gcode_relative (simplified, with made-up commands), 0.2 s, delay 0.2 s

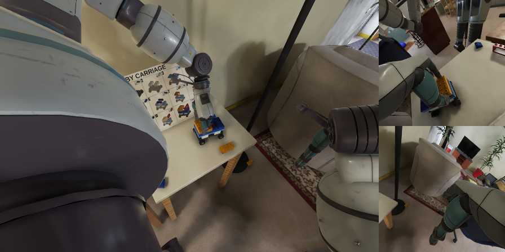R 597 73 1000, 0 0 -100, 100 0 0, 119, tips 21 -14 152, 30 130 154, 6 130 155. L 425 425 854, -1 1 -100, 19 98 1, 37, tips 21 -19 153, 21 -96 154, 9 -56 79. Base. Head 58 53. Camera 143 63 1456, 31 51 -80, 85 -52 0

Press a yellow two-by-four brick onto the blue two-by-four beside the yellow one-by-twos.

T2 G91 G1 X-0.3 Y-0.1 Z-2.3 A0.0 B0.0 C0.0 S21.6
